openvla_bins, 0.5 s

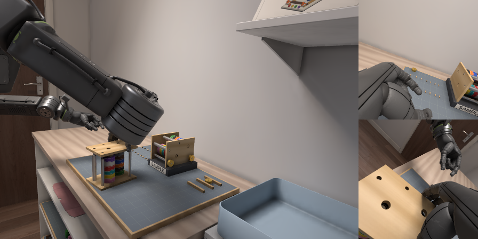R -210 92 829, -10 98 15, -74 -18 65, 81, tips 12 -14 101, 17 94 101, 3 94 103, -10 94 100, -23 87 86. L -330 34 968, 76 61 -21, -37 15 -92, 15, tips 13 -20 104, 13 -59 105, 6 -37 62, -8 -33 55, -18 -33 49. Base. Camera 401, 6 -98 -20

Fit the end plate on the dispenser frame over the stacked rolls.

128 135 129 128 128 128 255 128 128 128 128 128 128 128 128 128 128 128 128 128 128 128 128 128 128 128 128 128 49 128 128 128 128 128 128 128 128 128 128 128 128 128 128 128 128 128 128
